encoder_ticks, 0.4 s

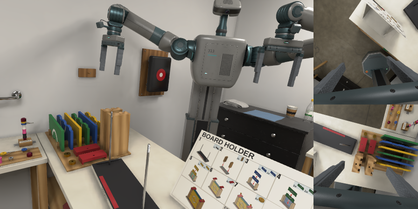R joints 25 117 -28 121 106 -76 60, 364 -587 459, 5 -8 -100, -67 -74 2, 128. L joints 104 35 -83 116 -73 98 -98, 504 134 496, 0 0 -100, 0 -100 0, 128. Torso joints 890. Base. Camera 1325 -298 551, -97 -4 -24, -6 99 10
2328,3378,1732,3421,3250,1186,2725,128,3229,2450,1105,3366,1217,3167,939,128,890,0,0,2048

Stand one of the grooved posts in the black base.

2475,3322,1568,3446,3195,1166,2791,128,3229,2450,1105,3366,1216,3168,939,128,889,0,0,2048
